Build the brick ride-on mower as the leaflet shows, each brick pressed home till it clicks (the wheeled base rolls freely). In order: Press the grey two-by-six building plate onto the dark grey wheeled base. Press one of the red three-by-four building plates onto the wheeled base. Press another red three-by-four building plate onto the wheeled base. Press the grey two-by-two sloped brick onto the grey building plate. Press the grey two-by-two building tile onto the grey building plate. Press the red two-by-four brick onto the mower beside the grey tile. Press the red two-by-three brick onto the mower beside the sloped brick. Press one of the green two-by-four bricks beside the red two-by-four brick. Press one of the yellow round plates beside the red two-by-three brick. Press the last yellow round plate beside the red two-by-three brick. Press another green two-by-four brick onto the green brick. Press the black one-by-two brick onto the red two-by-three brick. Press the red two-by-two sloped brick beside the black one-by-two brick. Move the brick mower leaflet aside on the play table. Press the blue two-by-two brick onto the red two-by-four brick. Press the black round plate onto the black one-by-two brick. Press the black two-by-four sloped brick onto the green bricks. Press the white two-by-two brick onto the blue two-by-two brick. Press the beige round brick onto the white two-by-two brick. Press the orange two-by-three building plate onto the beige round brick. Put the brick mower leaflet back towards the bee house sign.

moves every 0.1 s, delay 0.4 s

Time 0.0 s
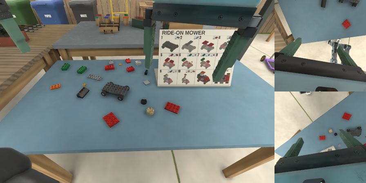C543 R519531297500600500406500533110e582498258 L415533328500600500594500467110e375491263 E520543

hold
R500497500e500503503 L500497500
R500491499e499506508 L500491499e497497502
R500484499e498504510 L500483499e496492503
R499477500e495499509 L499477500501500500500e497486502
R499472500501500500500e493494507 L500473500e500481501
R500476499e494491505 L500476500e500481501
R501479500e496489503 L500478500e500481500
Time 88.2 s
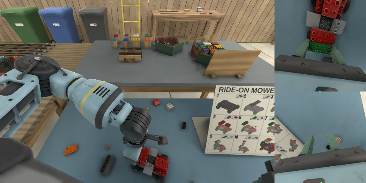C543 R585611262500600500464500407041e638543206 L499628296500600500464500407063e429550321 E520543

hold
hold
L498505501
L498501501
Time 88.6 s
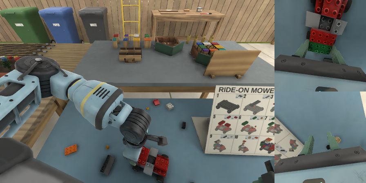C543 R585611262500600500464500407041e638543207 L499629296501600500464500407063e430551321 E520543

L499500500
hold
hold
hold
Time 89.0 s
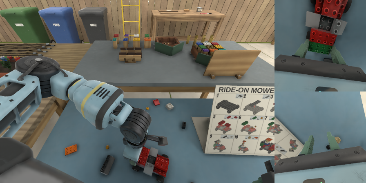C543 R585611262500600500464500407041e638543206 L499628296500600500464500407063e430551321 E520543

L500500500499501500514
hold
L500500500500500500500
hold
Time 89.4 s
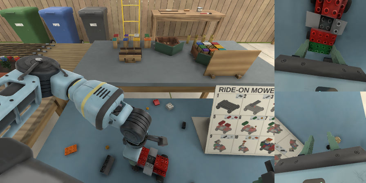C543 R585611262500600500464500407041e637543206 L499628296500600501464500407063e430551321 E520543

L500496500
L500488500
L501475504500496500500e496483501
L503464511500489500500e496477500
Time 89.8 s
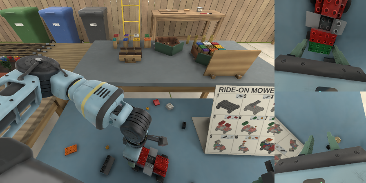C543 R585611262500600500464500407041e638543206 L499628296500600500463500407077e430551321 E520543

L506467525500478500500e493480500
L509483539500464500500e496492500
L512497548500456500500e502501500
L513501552500454500500e506503500
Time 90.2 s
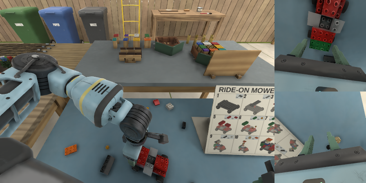C543 R585611262500600500464500407041e637543206 L499621297500600500467500405077e429545321 E520543

L513503552500453500500e510504501
L512505551500453500500e512505501
L513504551500453499500e516505501
L513503552501453499500
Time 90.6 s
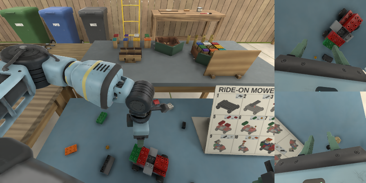C543 R585611263500600500464500407041e638543207 L504615314500600500521500402077e429544321 E520543

L512505551501453500500
L513504551500454500500
L512512545500459500500
L509524535501468500500e530514495
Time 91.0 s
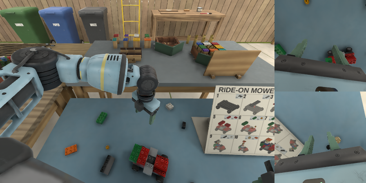C543 R585611262500600500464500407041e638543206 L509616337500600499580500441077e436546322 E520543

L505530522501480500500e523515495
L503526510501491500500
L501518502
L500508501
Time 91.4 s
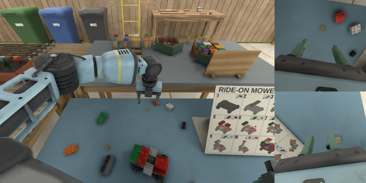C543 R585611262500600500464500407041e637543206 L514620357500600499600500501077e449551320 E520543

hold
hold
hold
L500500500500500500460
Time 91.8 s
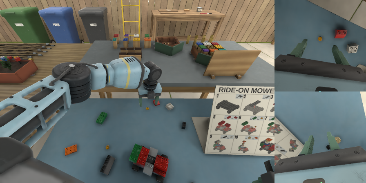C543 R585611262500600500464500407041e637543207 L515629361500600500599500515077e453555319 E520543

L500499500500500500460
L500500499500500500460
L500500500500500500460
L500500500500500500470
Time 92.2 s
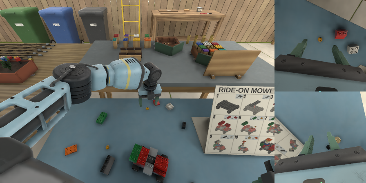C543 R585611262500600500464500407041e637543207 L515630361500600500599500514072e453556319 E520543

hold
hold
hold
L500503500
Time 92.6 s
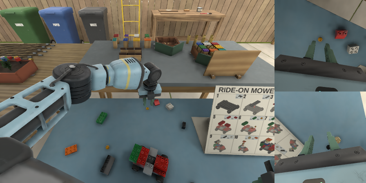C543 R585611262500600500464500407041e638543206 L515630361500600500599500514013e453556319 E520543

L500508500
L500513499
L499517499
L499517500
L500513500
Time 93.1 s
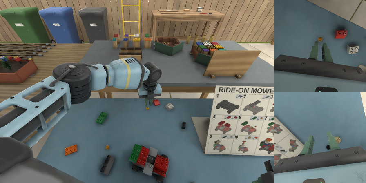C543 R585611262500600500464500407041e638543207 L515631361500600500599500514013e453556319 E520543

L500508500
hold
L500503500
hold
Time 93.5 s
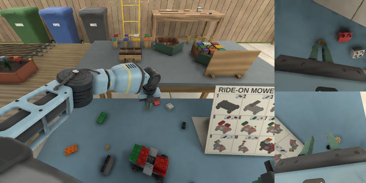C543 R585611262500600500464500407041e638543206 L515637361500600500599500514013e454560318 E520543

hold
L500503500500500500487
hold
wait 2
L500498499
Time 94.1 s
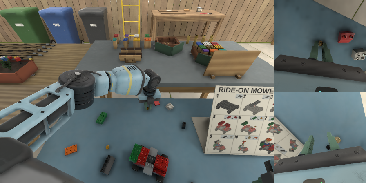C543 R585611263500600500464500407041e638543207 L515638361500600500599500514013e455561318 E520543

L500489498
L506480487500502500500
L516477467500506500500e492482504
L523480450500510500500e496483503
L524484442500511500500e500487502
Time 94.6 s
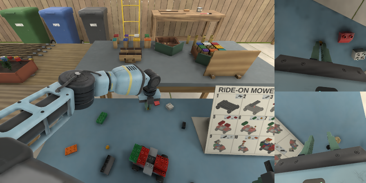C543 R585611262500600500464500407041e637543206 L515637360500600500599500514008e454559318 E520543

L522487438499511500500e504489501
L518487435499512500500
L514486435499512500500
L509487434499512500500
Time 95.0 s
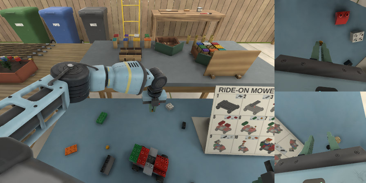C543 R585611262500600500464500407041e637543207 L523627342500600501600500502008e452553320 E520543

L501487433500512501500e509491498
L493487434500511501500e506489499
L488488436499511500500e506491499
L485491438499511500500e508494498
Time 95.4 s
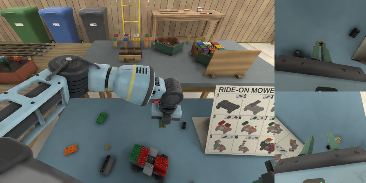C543 R585611262500600500464500407041e638543206 L529622317500600500599500486008e454549320 E520543

L488498452499508500500
L493509474499504501500
L497514490499502501500
L500508498500501500500
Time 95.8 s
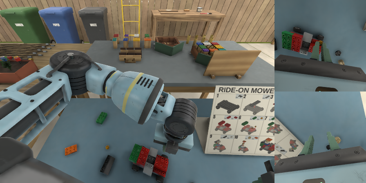C543 R585611262500600500464500407041e638543206 L526617289500600501595500469008e457545319 E520543

hold
L500499500
hold
L500502500
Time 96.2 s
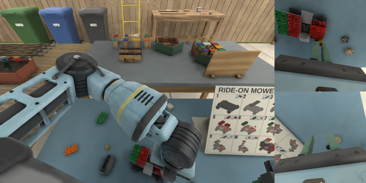C543 R585611262500600500464500407041e637543207 L523620278500600500593500463008e460548318 E520543

L500505499
L499509498
L500513499
L500513500
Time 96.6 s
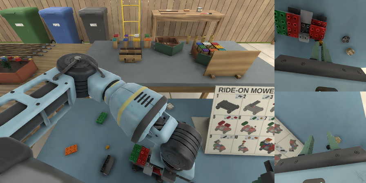C543 R585611263500600500464500407041e638543207 L524620278500600500593500463008e460548318 E520543

L501509502
L501506503
L500505502
L500503500
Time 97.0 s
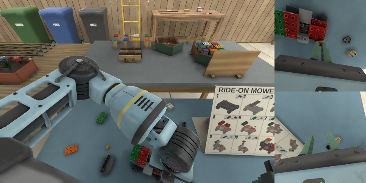C543 R585611263500600500464500407041e638543207 L523625278500600500593500463008e460551318 E520543

L500502500
L499501499
L499501499
hold
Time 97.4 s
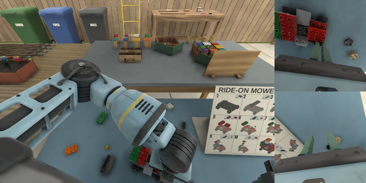C543 R585611263500600500464500407041e638543207 L524627278500600500593500463008e460552318 E520543

hold
L500499499
L500497500
L500497501
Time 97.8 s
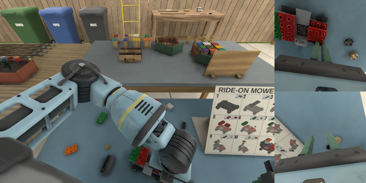C543 R585611263500600500464500407041e638543207 L524627278500600500593500463008e460552318 E520543

L499499502
L499502502
L500503501
L500503500
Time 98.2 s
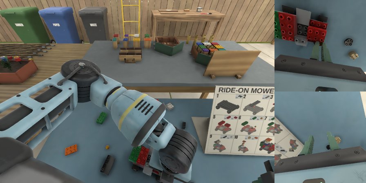C543 R585611263500600500464500407041e638543207 L524626278500600500593500463008e460552318 E520543

hold
hold
L499500499
hold
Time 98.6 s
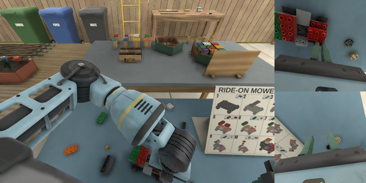C543 R585611263500600500464500407041e638543207 L523627279500600500593500463008e460553318 E520543

hold
hold
hold
L500504500
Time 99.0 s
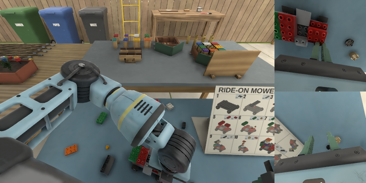C543 R585611263500600500464500407041e638543207 L523627278500600500593500463008e460553318 E520543

L500506499e502500500
L499505499
hold
L499501499
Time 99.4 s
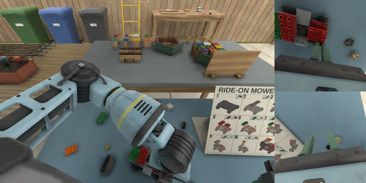C543 R585611263500600500464500407041e638543207 L523628278500600500593500463008e460553318 E520543

L500500499
L500499499
hold
hold
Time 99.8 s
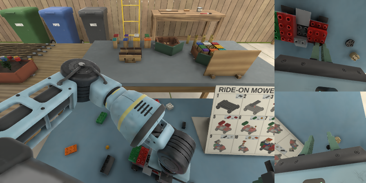C543 R585611262500600500464500407041e638543206 L523628278500600501593500463008e460552318 E520543

hold
L500500500500500500514
hold
hold
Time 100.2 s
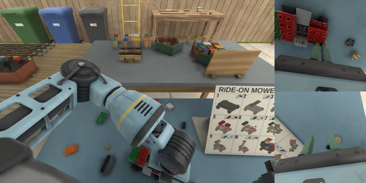C543 R585611262500600500464500407041e638543206 L523628278500600500593500463008e460552318 E520543

hold
hold
L500495500
L500486500
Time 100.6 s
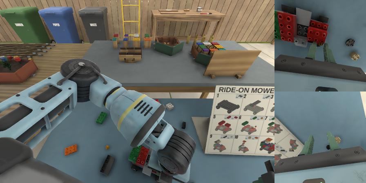C543 R585611262500600500464500407041e638543206 L523628278500600500593500463022e460552318 E520543

L495475503500499500500
L487465507500497500500
L472469513500493500500
L456485521500489500500e450485508
L446498526500486500500
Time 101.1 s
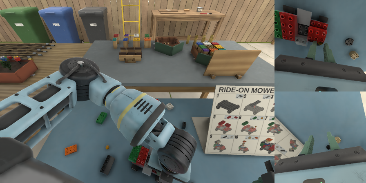C543 R585611262500600500464500407041e637543206 L523624278500600500593500463022e458549319 E520543

L443503528500485500500
L443506528499486501500
L443506527500486501500e429500488
L443506527500486500500e431499480
